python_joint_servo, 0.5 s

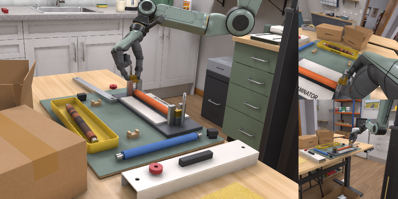R joints 19 8 90 40 -82 -33, 565 4 93, -16 37 -92, 93 37 -1, 11, tips 20 34 148, 21 75 150, 8 54 76, -13 51 68. Torso joints 769. Base. Camera 714 1079 421, -19 -91 -36, -98 18 5
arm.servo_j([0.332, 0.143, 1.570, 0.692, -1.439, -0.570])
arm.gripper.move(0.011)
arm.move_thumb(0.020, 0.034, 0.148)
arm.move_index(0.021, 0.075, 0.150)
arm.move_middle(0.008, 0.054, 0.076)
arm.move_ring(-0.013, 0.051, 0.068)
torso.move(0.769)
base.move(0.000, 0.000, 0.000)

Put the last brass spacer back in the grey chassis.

arm.servo_j([0.325, 0.133, 1.562, 0.679, -1.408, -0.589])
arm.gripper.move(0.000)
arm.move_thumb(0.022, 0.053, 0.142)
arm.move_index(0.024, 0.057, 0.144)
arm.move_middle(0.008, 0.053, 0.076)
